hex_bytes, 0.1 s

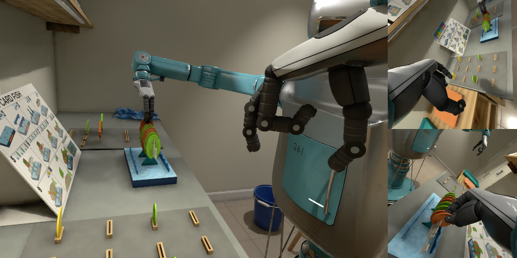R -149 221 860, 2 100 -7, 30 -7 -95, 0, tips 15 40 125, 24 54 126, 7 55 125. L 112 83 238, 0 100 0, 92 0 -39, 44, tips 15 -6 121, 15 -87 122, 6 -44 74. Base. Camera 399, 3 28 96, 100 -9 0

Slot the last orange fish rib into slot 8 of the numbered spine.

8017FB83A800800800FEB8017DE80A80C80F80680380E80780080080080080080089B800800800800800800800800800800800800
